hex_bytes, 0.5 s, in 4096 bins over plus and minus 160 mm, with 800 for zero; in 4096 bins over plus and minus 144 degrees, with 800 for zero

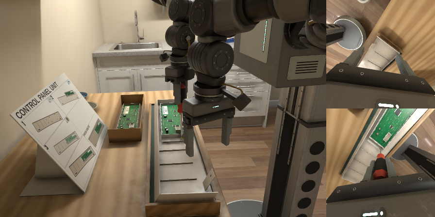R 51 310 824, 1 100 1, 61 -1 79, 28. L 97 316 526, 2 100 0, -90 1 -43, 91. Base. Camera 516, -1 38 92, 100 3 0

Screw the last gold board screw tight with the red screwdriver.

7F18098038017FDB8EFFF8008008008008008002D4800800800
